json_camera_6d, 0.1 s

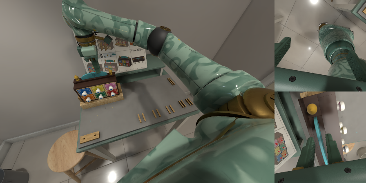R -197 -112 457, 0 66 75, 30 72 -63, 22. L -348 201 115, 0 66 75, 79 -46 40, 110. Base. Head -37 49. Camera 1305, 0 -66 -75
{"right": {"position": [-0.197, -0.112, 0.457], "rotation": [0.954, -0.227, 0.197, 0.300, 0.715, -0.631], "gripper": 0.022}, "left": {"position": [-0.348, 0.201, 0.115], "rotation": [-0.608, -0.592, 0.529, 0.794, -0.456, 0.402], "gripper": 0.110}, "base": [0.000, 0.000, 0.000], "head": [-0.650, 0.847]}

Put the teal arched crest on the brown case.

{"right": {"position": [-0.163, -0.121, 0.443], "rotation": [0.954, -0.227, 0.195, 0.299, 0.714, -0.632], "gripper": 0.060}, "left": {"position": [-0.347, 0.200, 0.115], "rotation": [-0.608, -0.592, 0.529, 0.794, -0.456, 0.402], "gripper": 0.110}, "base": [0.000, 0.000, 0.000], "head": [-0.648, 0.846]}
